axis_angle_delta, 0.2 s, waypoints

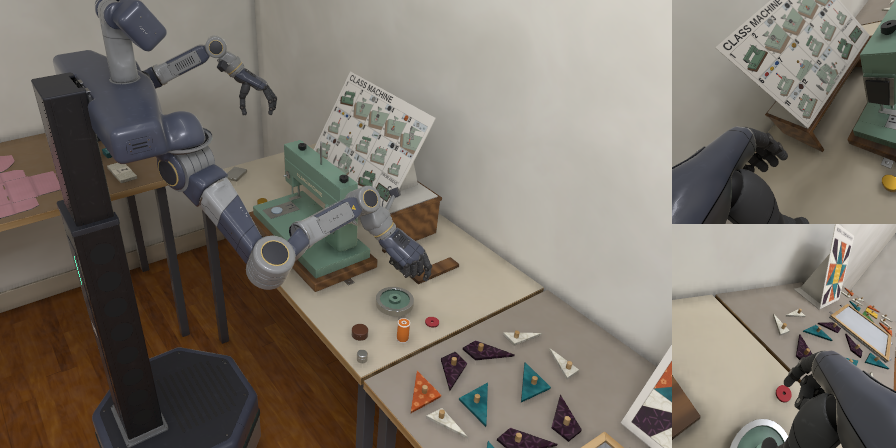R 541 -480 892, 20 4 -98, 37 -93 3, 43, tips 15 8 119, 15 87 124, 6 43 74, -10 40 66, -21 39 60. L 504 299 1052, -3 -11 -99, -86 50 -3, 69, tips 15 -5 124, 21 -89 126, 4 -89 126, -13 -89 122, -27 -89 109. Base. Camera -303 -1429 1879, 45 70 -56, 84 -54 1

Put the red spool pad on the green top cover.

right position: 0.7 -3.5 -3.0; rotation: 0.12 -0.20 -0.97 9.3; gripper: 3.2; thumb: 0.0 0.5 -0.9; index: 0.1 -1.0 -1.6; middle: 0.0 0.0 0.0; ring: 0.0 0.0 0.0; little: 0.0 0.0 0.0
left position: 0.0 0.0 0.0; gripper: 6.9; thumb: 0.0 0.0 0.0; index: 0.0 0.0 0.0; middle: 0.0 0.0 0.0; ring: 0.0 -0.1 0.0; little: 0.0 0.1 0.0
base: 0.0 0.0 0.0
